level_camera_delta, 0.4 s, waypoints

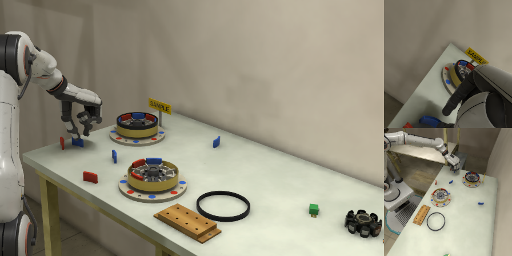R -326 643 1528, 5 100 5, 67 -7 74, 4, tips 21 48 176, 22 85 178, 9 62 105, -14 57 93, -31 55 84. Base. Camera 1544, 1 37 93, 100 -4 0

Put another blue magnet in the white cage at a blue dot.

R496518504500500500496t500504500i500496500m500500500r500500499l500500500 B500500500
